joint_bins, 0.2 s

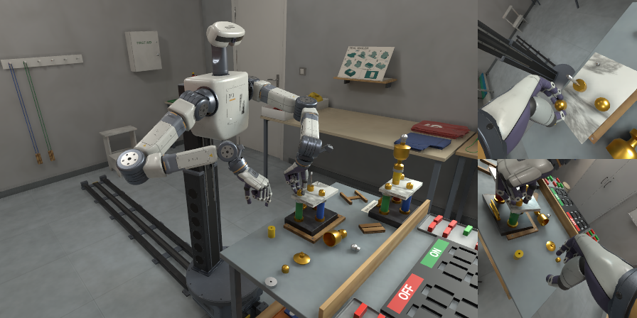R joints -16 63 3 136 47 -65 26, 400 -299 202, 0 0 -100, 96 26 0, 32, tips 15 14 125, 15 79 126, 7 44 74, -10 40 66, -21 39 59. L joints 79 -10 -98 58 99 -100 -144, 480 -94 171, 17 -12 -98, 82 -53 21, 21, tips 14 -27 125, 24 -64 126, 5 -62 126, -9 -41 57, -22 -42 51. Torso joints 808. Base. Camera 870 -1145 775, -50 78 -38, 85 53 -3

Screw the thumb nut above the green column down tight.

127 128 129 128 128 128 128 85 128 128 128 128 128 128 128 128 128 128 128 128 128 128 128 128 128 128 128 128 128 128 83 128 132 128 128 123 128 128 123 128 128 128 128 128 129 128 128 128 128 128
